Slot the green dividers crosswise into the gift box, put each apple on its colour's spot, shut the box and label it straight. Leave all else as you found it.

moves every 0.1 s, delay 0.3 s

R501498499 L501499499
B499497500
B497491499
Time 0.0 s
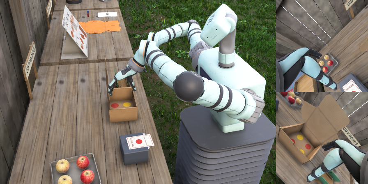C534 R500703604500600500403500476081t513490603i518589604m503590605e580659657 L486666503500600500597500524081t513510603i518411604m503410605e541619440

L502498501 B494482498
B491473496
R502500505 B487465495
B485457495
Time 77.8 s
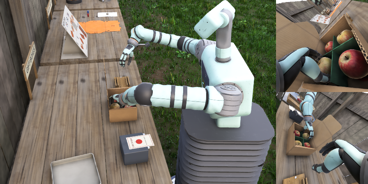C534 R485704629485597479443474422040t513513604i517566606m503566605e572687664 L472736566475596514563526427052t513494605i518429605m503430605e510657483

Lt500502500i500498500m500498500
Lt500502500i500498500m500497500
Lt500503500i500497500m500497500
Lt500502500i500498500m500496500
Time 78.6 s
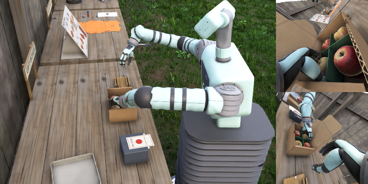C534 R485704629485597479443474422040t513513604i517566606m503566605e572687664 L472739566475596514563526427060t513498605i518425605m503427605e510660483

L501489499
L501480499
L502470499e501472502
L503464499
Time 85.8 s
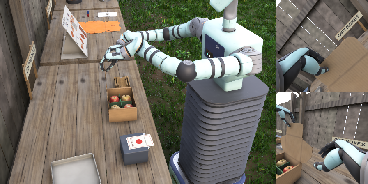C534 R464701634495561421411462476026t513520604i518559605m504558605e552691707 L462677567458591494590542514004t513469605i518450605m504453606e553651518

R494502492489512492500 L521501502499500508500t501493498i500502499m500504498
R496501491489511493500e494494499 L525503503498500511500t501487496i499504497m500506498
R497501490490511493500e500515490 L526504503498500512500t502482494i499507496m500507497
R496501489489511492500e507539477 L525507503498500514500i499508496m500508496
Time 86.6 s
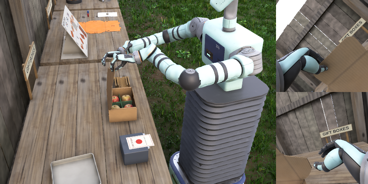C534 R459703626479537410403482515026t513520604i518559605m504558605e551695703 L474679569440579490578561512000t513465604i518454605m503454606e557658510

R496502494494507495500 L502522500498500518500t501490496i499511496m501511495
R497500496497504498500 L499525499497500517500e503523508
L498526499497500517500e502521510
R500499500 L498524499497499518500m501512494e503523513
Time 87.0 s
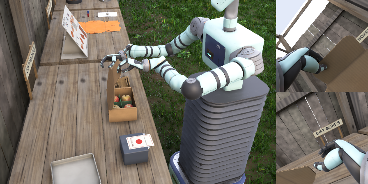C534 R456704623467526409406497533026t513520604i518559605m504558605e555711689 L480682569420559488558581509000t513462603i518452605m503452607e559668509

R502498500500500500500 L499523499497499517500e503524515
L500520499498500515500t502487495i500508497e503521515
L499518498498500512500
L499511498499500506500
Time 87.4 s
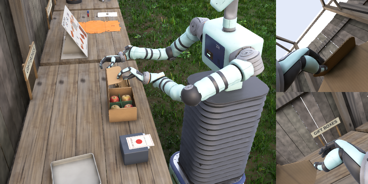C534 R455705623465525410407500536026t513520604i518559605m504558605e556714685 L479692569407535485534594506000t512465604i517454605m502454607e561678513

L499505499500500500500
L500496498501500494500
L501488498502500488500t501489497i500506498m502509496
L501481499503500484500t500496499i500502499m501503499
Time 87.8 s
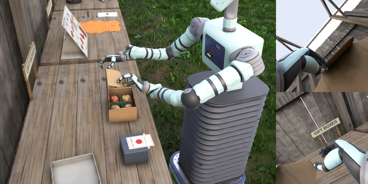C534 R455705623465525410407500536026t513520604i518559605m504558605e556714685 L479698570402516485516599502001t512467605i517454605m501452607e562685518

L503477499503500482500t500501500i500499500m500499500e496477486
L510475500503500483500t500502500i500498500m499497500e498478487
L518474501503500486500t500500499i500501500m499499500e501485487
L521479496507501491500t500501500i499500500m500499500e505493484
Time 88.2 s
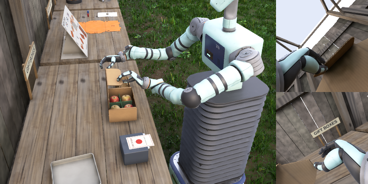C534 R455705623465525410407500536026t513520604i518559605m504558605e556714685 L479694569406530485530595505000t512466605i518454605m502453607e561681513

L520485488511502494500t500504500i500497500m500496500
L514490482515503495500t500509500i500490500m501491499
L509493479517503496500t500512500i500488500m501489499
L507494478517503497500i500492500m502493499
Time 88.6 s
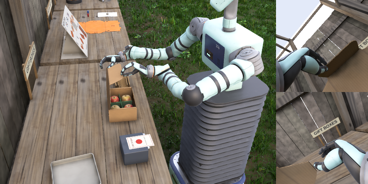C534 R455705623465525410407500536026t513520604i518559605m504558605e556714686 L485684569414550489549586510003t512467604i518453605m501451607e562674507

L506496478517503497500e516496477
L504498477518503496500
L502499477518503496500
L498503477518503496500
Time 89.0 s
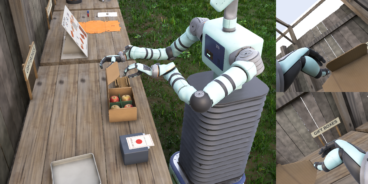C534 R455705622465525410407500536026t513520604i518559605m504558605e556714686 L490681560418557509557577530025t512479605i517442605m503441606e570674493

L495507477517503496500e517497483
L492509478517503497500e515498486
L490511480518503497500e513501490
L490512481518503496500e512507493
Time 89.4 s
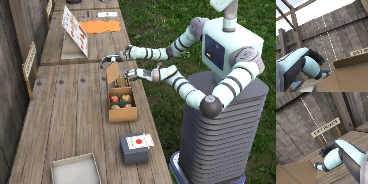C534 R455705623465525410407500536026t513520604i518559605m504558605e556714686 L490682552422557527562564545026t512480605i517442605m503441606e577673486

L489512483517504496500e512517497
L488514484517504496500e511524501
L486515484518503496500e508521504
L485517484518503496500e504517505
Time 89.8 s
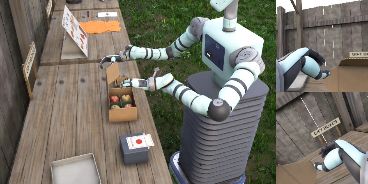C534 R455705622465525410407500536026t513520604i518559605m504558605e556714686 L485688543428550548569543558026t512480605i517442605m503441606e584676481

L484518484517503497500e502517508
L482520483517503497500e498515510
L481520483517503496500
L484518487515502497500
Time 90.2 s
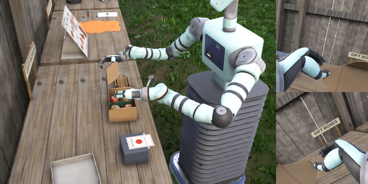C534 R455705622465525410407500536026t513520604i518559605m504558605e556714686 L479694537433541562574524563026t512480605i517442605m503441606e587683482

L488512490511502498500
L494506495506501499500
hold
hold
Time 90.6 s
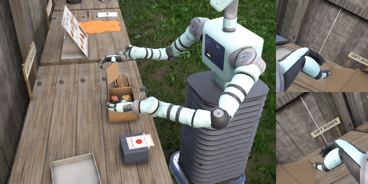C534 R455705622465525410407500536026t513520604i518559605m504558605e556714686 L471704530439526575578503563026t512480605i517442605m503441606e584687487

hold
hold
hold
hold
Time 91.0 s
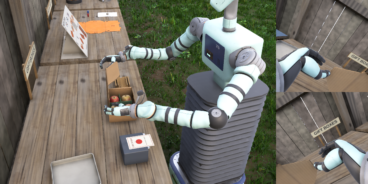C534 R455705622465525410407500536026t513520604i518559605m504558605e556714686 L469705529439524576578500563026t512480605i517442605m503441606e584688488

L501498501
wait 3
R503498490t500504500i500496500m500495500 L500498509t500494500i500505500m500506500
R505499480 L500498519
R505499477i500496500m500495500 L499498522i500505500m500506500
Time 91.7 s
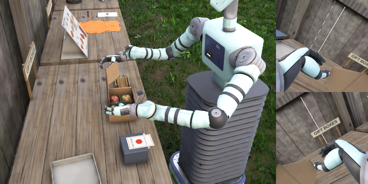C534 R455705622465525410407500536026t513520604i518559605m504558605e556714686 L469705529439524576578500563026t512480605i517442605m503441606e584688488

R505498479t500503500i500496500m500495500 L499498520t500495500i500505500m500506500
R504498488t500503500i500496500m500495500 L500498512t500496500i500505500m500506500
R502498496499500500500i500496500m500495500 L501499504t500495500i500505500m500506500
Rt500503500i500495500m500495500 Lt500495500i500505500m500506500
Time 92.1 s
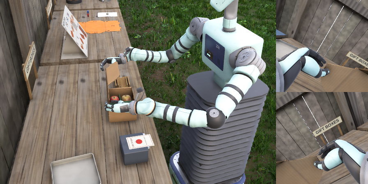C534 R456705614465525410407500536018t513523604i518555605m504553605e556718677 L468705537439524576578500563015t512475605i517447605m503447606e581691492

Rt500503500i500495500m500495500 Lt500495500i500505500m500506499
Rt499503500i500495500m500495500 L501498500t500495500i500506500m500502499
Rt499504500i500495500m500495500 Lt500498499i500502499m500503498
Ri500495500m500498499 Lt501493497i500503498m501504498
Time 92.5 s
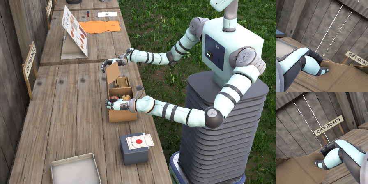C534 R457705612465524410407500536011t513526604i518550605m504548605e556718676 L468705539439524576578500563005t512470605i517452606m503453606e581691493

Rt500501500i499498500 Lt502489496i500506497
Rt501504498i499498498m500497498 Lt502488496m501505498
Rt501509497i499496497m500496498
Rt501510497i500496498 Li499505498
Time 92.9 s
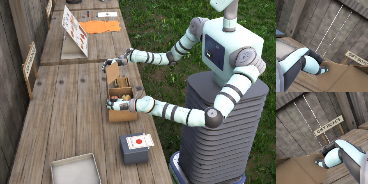C534 R457705612465524410407500536003t513529604i518545606m504544606e556718676 L468705539439524576578500563002t512469605i518455605m503454606e581691493

Rm500495498
R501498501
R501498502i499496498
Rt501509497m501494497 L502498499
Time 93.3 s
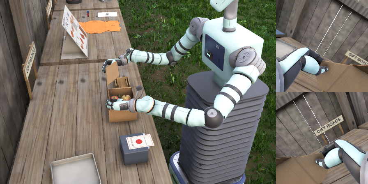C534 R457705612465524409407500536001t513530604i517543604m503544605e556718676 L468705539439524576578500563000t513468604i518456605m504454606e581691493

hold
hold
R507499501500504500500 L508498502500495500500
R514499501500509500500 L514498505500490500500
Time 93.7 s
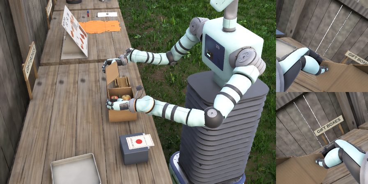C534 R457705612465524409407500536000t513530604i517543604m503544606e556718677 L468705539439524576578500563000t513468604i517456605m504455606e581691493

R520499499500512500500 L518498508500488500500
R522499496500514500500 L520498511500487500500e514533522
R521499492500515500500e528515458 L518499515500486500500e513537532
R520500487500515500500e525510460 L516499518500485501500m500507497e510537542
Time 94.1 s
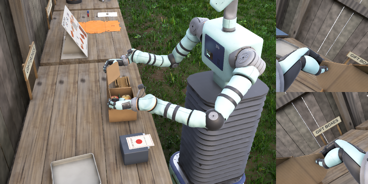C534 R459705613459524412409500542000t513530604i517543604m504544606e561722672 L471705540434524571573500568000t512467604i517456605m504454606e584696494

R518500484500514500500e522507460 L513499521501485501500e506531545
R516500482500514500500e520503460 L509499523501486500500e502523546
R513500479500514500500t499506498i500495499m500493497e517499461 L506499524500486500500e498516546
R511500479500513500500e513497466 L504499523500486500500e496510543
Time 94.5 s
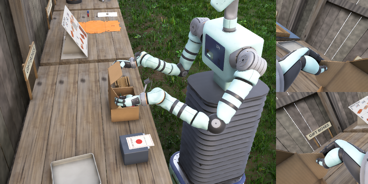C534 R467705611441524423421500561000t513533603i517544604m504544606e573729655 L478705544420525555557500582000t512465603i517454605m504453606e590711506

R510501482500510500500e509497479 L504501520500490500500
R510504486500506500500t499509497m500496498e506499492 L505504517500494500500
R512509492e507502506 L509509512
R514514497499500500500e508504516 L513513508
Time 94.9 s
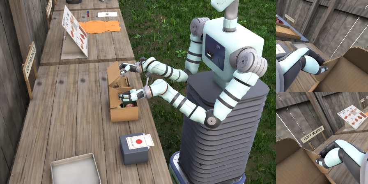C534 R474705603425524439437500578000t513531604i517543605m503542605e582729637 L482705554410525535536500593000t513467604i517455605m504455606e591719528

R514516498e507504520 L513515506
R513517499e505504521 L512517505
R511519499e504503522 L510519504
R509519500e503502521 L508519503
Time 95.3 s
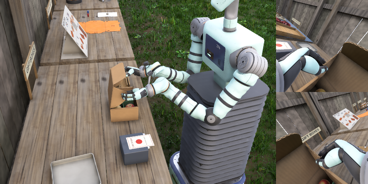C534 R479710601421524443441500581002t512530604i517545605m503544606e586730642 L486709557408524531532500595001t513467604i518454605m504454606e595722531

R508520501e505501516 L507519502
R506518501e506501511 L506518501
R503511501 L503512500
R501504499
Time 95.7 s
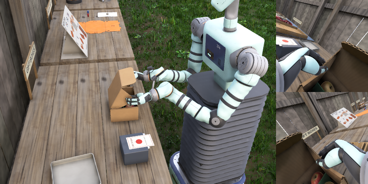C534 R483716602421523443441500581002t512530604i517545606m503545606e588731649 L491716557408524531532500595001t513467604i518454605m504454606e600724530

hold
hold
R500499500500500500500
hold
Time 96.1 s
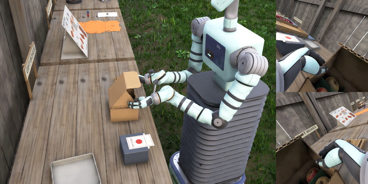C534 R485721603422523442441500581002t512530604i517545605m503544606e589731652 L492721557408524531532500595002t514468604i518454605m504454606e602725530

hold
hold
R501499500500500500500
hold
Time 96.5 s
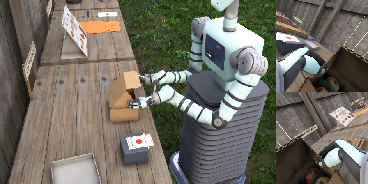C534 R485721603421523443441500581001t512530604i517544605m503544606e590731651 L492721557408524531532500595002t514468604i518454605m504454606e602725530

hold
hold
Rt500509497
Rt500504499i500497499m500497499
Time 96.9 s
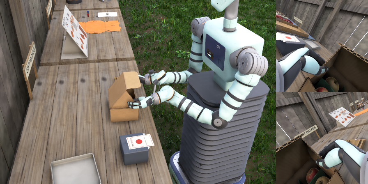C534 R485721603421523444442499581001t512530604i517544605m503544606e590731651 L492721557408524531532500595002t514468604i518454605m504454606e602725530

R501500499500498499500t500499500i500501500m500501500
R501501499 Lt499489496
Rt500499500i500502500m500502500
Rt500498500i500502500m500502500
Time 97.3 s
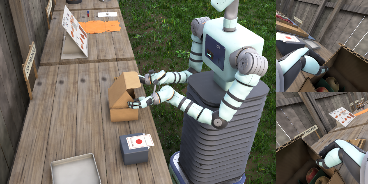C534 R485721603421523443442499581002t512530604i517544605m503544606e590731651 L492721557408524531532500595002t514468604i518454605m504454606e602725530

Rt500497500i500503500m500504500
Rt500492500i500511499m500512499
Ri500509500m500510500
Rt500496500
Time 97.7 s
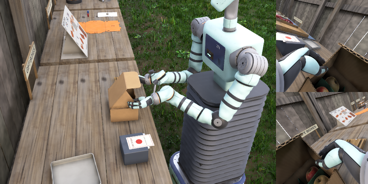C534 R485722603422524442440500580007t512528604i518547606m503546606e590731652 L492721557408524531532500595002t514468604i518454605m504454606e602725530

Rt501500500m501502500
hold
R501499499
R509498500
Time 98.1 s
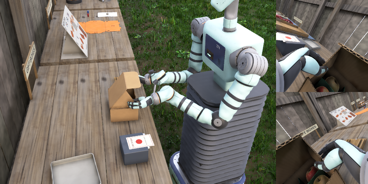C534 R485722602422524442440500580022t512521604i518556605m503556605e590731652 L492721557408524531532500595002t514468604i518454605m504454606e602725530

R522498503t500499500m500501500
R523496514t500494500i500506500m500507500
R515492529501499500500t500488500i500512500m500512500e514499526
R503488531504496498500t500484501i500516500m500516500e497498536 Lt498490497
